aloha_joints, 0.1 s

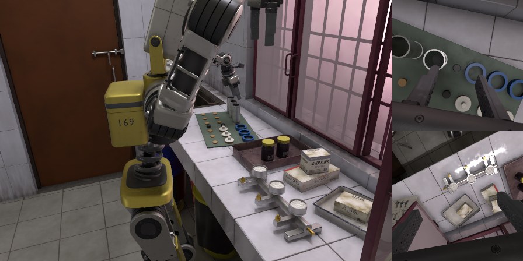R joints 160 31 -110 83 -33 115 -125, 303 -157 1396, 0 0 -100, 0 100 0, 110. L joints 80 87 -84 74 -87 67 -5, 432 612 1000, 33 4 -94, 15 -99 1, 54. Torso joints 466. Base. Camera 40 -963 1506, 10 91 -40, 99 -12 -4
[1.394, 1.511, -1.460, 1.284, -1.527, 1.165, -0.081, 0.49, 2.791, 0.536, -1.926, 1.451, -0.571, 2.009, -2.187, 1.00, 0.466, 0.000, 0.000, 0.000]

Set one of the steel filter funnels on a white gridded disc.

[1.369, 1.458, -1.455, 1.114, -1.496, 1.137, -0.151, 0.49, 2.790, 0.536, -1.926, 1.450, -0.571, 2.009, -2.187, 1.00, 0.466, 0.000, 0.000, 0.000]
